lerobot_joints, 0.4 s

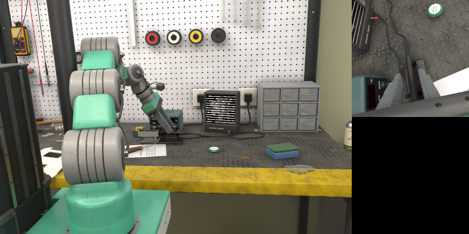R joints -104 41 8 63 52 49 61, 109 630 66, 48 22 -85, 2 -97 -24, 34. Torso joints 518. Camera 326 -598 422, -15 96 -24, 99 14 -4
{"j1.pos": -103.7, "j2.pos": 40.6, "j3.pos": 8.0, "j4.pos": 63.2, "j5.pos": 51.9, "j6.pos": 48.6, "j7.pos": 60.8, "grip.pos": 31, "t1.pos": 518.0}

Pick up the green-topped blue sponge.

{"j1.pos": -96.7, "j2.pos": 29.8, "j3.pos": 9.6, "j4.pos": 71.9, "j5.pos": 48.0, "j6.pos": 47.7, "j7.pos": 53.3, "grip.pos": 80, "t1.pos": 517.9}
